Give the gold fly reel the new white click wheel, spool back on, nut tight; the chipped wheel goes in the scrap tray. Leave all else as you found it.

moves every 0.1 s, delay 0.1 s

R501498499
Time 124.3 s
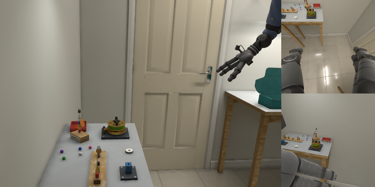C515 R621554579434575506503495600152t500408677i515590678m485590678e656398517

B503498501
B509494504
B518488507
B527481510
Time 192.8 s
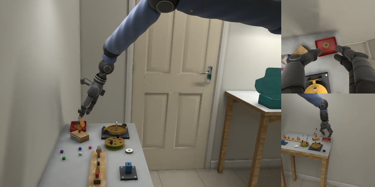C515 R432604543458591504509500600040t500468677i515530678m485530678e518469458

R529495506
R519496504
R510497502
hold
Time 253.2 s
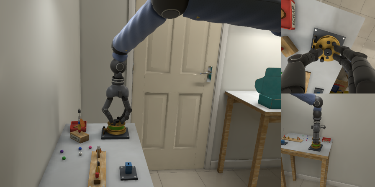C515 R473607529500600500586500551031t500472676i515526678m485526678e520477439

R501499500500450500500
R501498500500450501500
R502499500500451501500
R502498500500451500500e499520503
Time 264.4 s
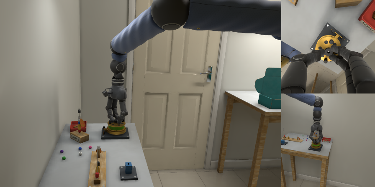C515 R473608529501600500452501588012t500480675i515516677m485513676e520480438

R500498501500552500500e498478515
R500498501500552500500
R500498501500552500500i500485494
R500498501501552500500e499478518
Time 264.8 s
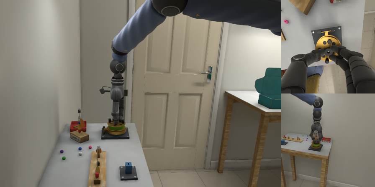C515 R473608528501600499527501596012t500480676i515516677m485513676e520470443

R501498501501552500500t500521491m500491496
R501498501500552500500i500486495m500491497
R502498502500552500500t500520492e500481522
R502498502501552500500m500492497
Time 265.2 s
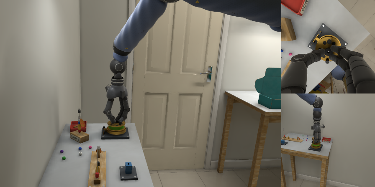C515 R472608528500600499587500550013t500480676i515516677m485514676e521459450

R502498501501552500500t500519492i500487495e501481523
R503499501500552500500
R503499501500552500500t500518492e502481528
R504499501500552499500m500492497
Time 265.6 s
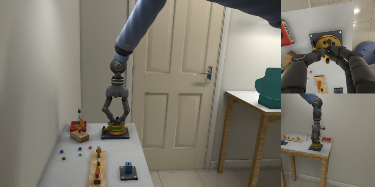C515 R472608529499600499597500475013t500480676i515516677m485514676e522448459

R504499501500552499500
R504499500500552499500i500488496e504485529
R504499500501552499500e505484531
R504499499500552499500
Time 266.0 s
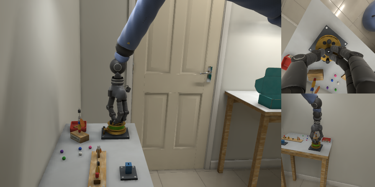C515 R472608529499600500560500420013t500480676i515516677m485514676e524441466

R504499499500552500500
R504499499500552500500
R504499498500551500500
R502499498500544500500t500517493i500490496m500487495e501501515
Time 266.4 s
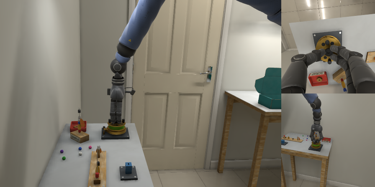C515 R473608529499600500487500401013t500481676i515514677m485517677e528434479

R501499498500535499500e495511496
R500499498500521499500e494513492
R500499498500508500500
Ri500493497m500486494
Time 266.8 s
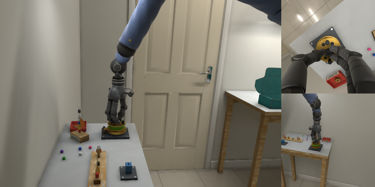C515 R473608529500600500447500415012t500480676i515513676m485518677e528433479

hold
hold
R500499499500509500500e495512496
R500499499500518500500e494514488
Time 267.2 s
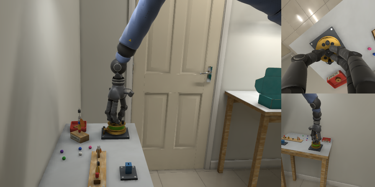C515 R473608529500600500443500418012t500481675i515513676m485518677e527434478

R499498499500521500500t500518493m500484494e493516486
R499498499500521501500e493517487
R500499500500517501500e494516489
R500499500500512500500e495515492
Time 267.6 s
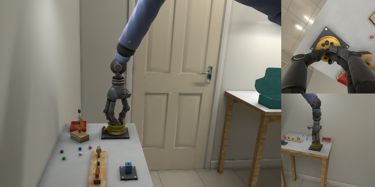C515 R473608529500600501422500437012t500481676i515511676m485519677e525438470

R499499500500507500500i500496498m500483493
Re497509503
Rt500517492i500498499
hold
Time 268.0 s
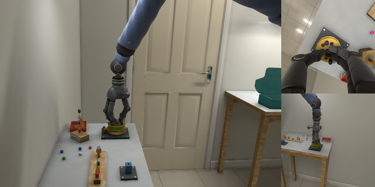C515 R473608529500600501419501441012t500480676i515511676m485519677e525440468

hold
Rt500509497i500499500m500491497
Rt500500501i500499500m500500501
Rt500499500i500502500m500501500
Rt500498500i500503500m500503500
Rt500497500i500505500m500504500
R500497501t500492500i500515501m500509500
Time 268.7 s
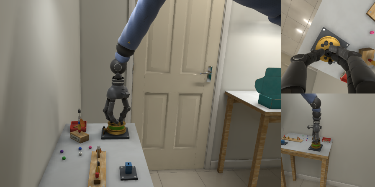C515 R473608528500600501419501442016t500478676i515511675m485520677e525440468

R500490501t500481500i500527502m500521501
R502481500t500479500i500531501m500519501
R504471498t500487500i500518501m500512500
R505466498500500501500t500496500i500506500m500504500
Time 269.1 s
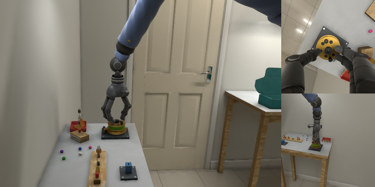C515 R473603529500600501419500442057t500459676i515539677m485539678e527434467

R507469498501500504500
R510474497502500507500
R513477495504500511500
R516479495505501515500
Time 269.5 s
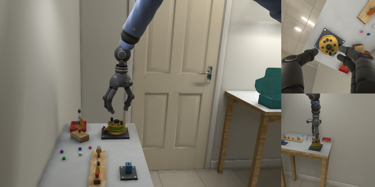C515 R476590528492600503419495442060t500458676i515541677m485540678e532423460

R519480494505500517500
R520480494505500517500
R521480495506500517500
R520481494506500516500
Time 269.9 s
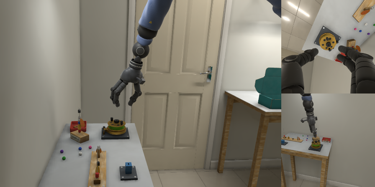C515 R482582526467594511422479441060t500458676i515541677m485540678e538413451

R518483494505500514500
R515485495504500513500
R511488496503500510500
R508492497502500506500
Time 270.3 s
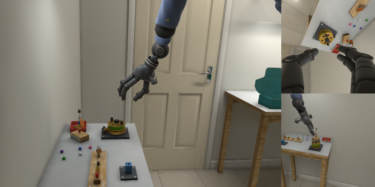C515 R489575524449584517427468439060t500458676i515541677m485540678e541410446

R505496499501500503500
hold
hold
hold
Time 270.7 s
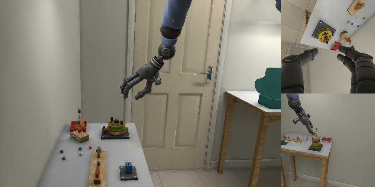C515 R490574523445582518429466439060t500458676i515541677m485540678e542410445

hold
hold
hold
hold
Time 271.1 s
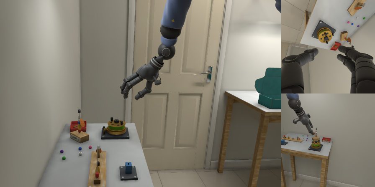C515 R490574523446582518429466439060t500458676i515541677m485540678e542410445

hold
hold
hold
hold
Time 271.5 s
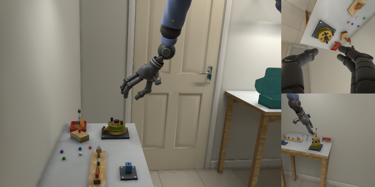C515 R490574523446582518429466439060t500458676i515541677m485540678e542410445

done
